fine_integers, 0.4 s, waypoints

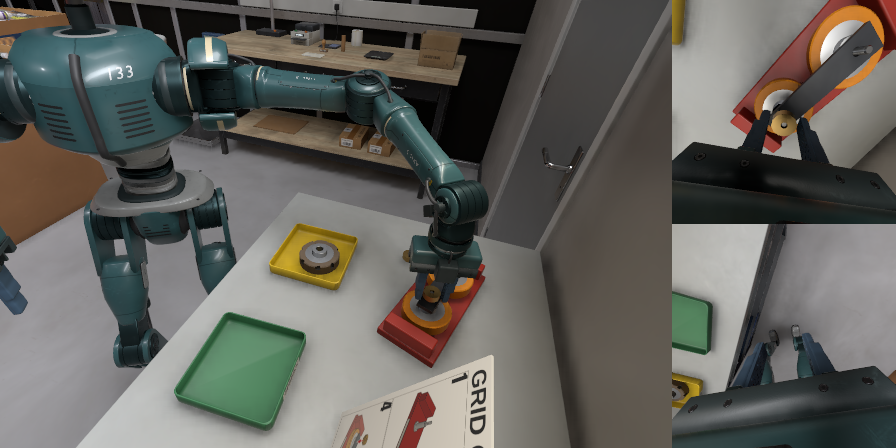R 453 -88 206, 0 -1 -100, 0 -100 1, 51. L 474 566 92, -1 1 -100, 36 93 1, 38. Base. Camera 837 263 583, -76 22 -61, 25 97 4
45319,-8778,20645,31352,6,56,5054,47416,56616,9194,-5764,-30779,-141,3831,0,0,0

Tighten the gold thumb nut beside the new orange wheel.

45331,-8784,20654,31352,7,53,5054,47403,56613,9190,-5886,-30757,-140,31,0,-14,0
